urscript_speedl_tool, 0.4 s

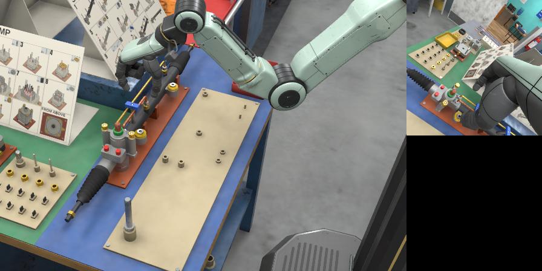R -122 844 1088, 0 100 0, -96 0 28, 37, tips 20 17 149, 20 92 150, 8 53 89, -13 49 80. Camera 2034, 3 68 74, 100 -5 0

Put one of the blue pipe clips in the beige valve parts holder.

speedl(in_tool([-0.171, 0.095, 0.112, 0.01, 0.01, 0.03]), a=5)
rq_move(192)
set_thumb([-0.001, 0.007, -0.001])
set_index([0.000, -0.011, -0.001])
set_middle([-0.001, 0.001, 0.000])
set_ring([-0.001, 0.000, -0.002])
